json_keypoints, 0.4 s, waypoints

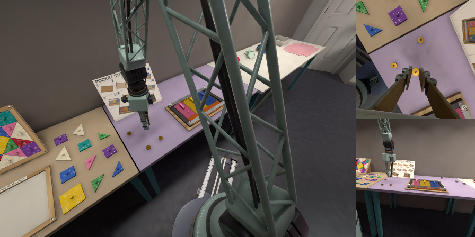R 588 263 103, 0 2 -100, 98 -18 -1, 25. Base. Head -13 48. Camera 57 192 705, 66 -15 -74, -23 -97 0
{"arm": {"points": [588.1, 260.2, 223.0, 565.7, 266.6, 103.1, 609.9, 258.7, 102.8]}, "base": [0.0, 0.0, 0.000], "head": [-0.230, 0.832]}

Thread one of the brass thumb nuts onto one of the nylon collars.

{"arm": {"points": [613.1, 161.8, 229.7, 595.3, 162.1, 109.7, 630.7, 162.1, 109.7]}, "base": [-0.1, 0.0, 0.000]}
